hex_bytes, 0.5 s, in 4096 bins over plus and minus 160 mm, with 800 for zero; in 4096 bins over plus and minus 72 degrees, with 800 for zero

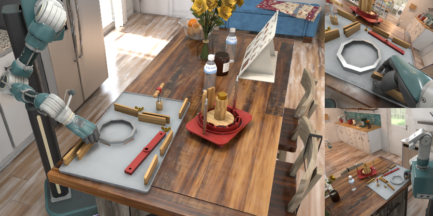R -305 875 1072, 8 96 25, 94 1 -33, 12, tips 15 28 125, 15 66 126, 6 44 75, -10 41 66, -21 39 60. Base. Camera 904, -1 56 83, 100 2 0

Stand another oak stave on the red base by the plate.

800800800800800800FDB80186680181A781803800800800800800800800800800800800800
